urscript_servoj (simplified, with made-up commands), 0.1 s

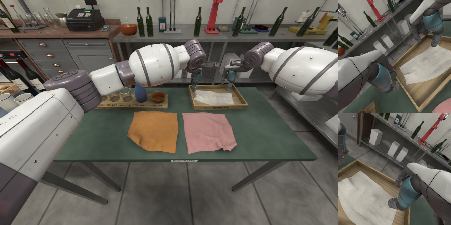R joints 110 55 -80 87 65 -58 36, 889 -355 910, -1 4 -100, 100 2 -1, 32, tips 21 22 153, 22 94 155, 9 54 92. L joints 110 14 -80 84 50 -75 57, 847 -150 923, -2 -1 -100, -97 24 2, 7, tips 22 -39 153, 24 -79 155, 9 -54 93. Torso joints 383. Base. Head 0 46. Camera 232 -1 1334, 70 0 -72, 0 -100 0
right: servoj([1.9176, 0.9622, -1.3942, 1.5142, 1.1399, -1.0203, 0.6216])
right: rq_move(187)
right: set_thumb([0.021, 0.022, 0.153])
right: set_index([0.022, 0.094, 0.155])
right: set_middle([0.009, 0.054, 0.092])
left: servoj([1.9257, 0.2498, -1.3878, 1.4652, 0.8649, -1.3091, 0.9903])
left: rq_move(240)
left: set_thumb([0.022, -0.039, 0.153])
left: set_index([0.024, -0.079, 0.155])
left: set_middle([0.009, -0.054, 0.093])
set_torso([0.383])
set_base([0.000, 0.000, 0.0000])
set_head([0.0008, 0.8007])

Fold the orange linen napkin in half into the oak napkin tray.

right: servoj([1.9265, 0.9585, -1.4099, 1.6276, 1.0971, -1.0882, 0.7502])
right: rq_move(175)
right: set_thumb([0.021, 0.019, 0.153])
right: set_index([0.021, 0.097, 0.155])
right: set_middle([0.009, 0.054, 0.093])
left: servoj([1.9133, 0.3446, -1.3827, 1.6176, 0.8899, -1.3835, 1.0491])
left: rq_move(244)
left: set_thumb([0.022, -0.042, 0.152])
left: set_index([0.024, -0.073, 0.154])
set_torso([0.382])
set_base([0.000, 0.000, -0.0003])
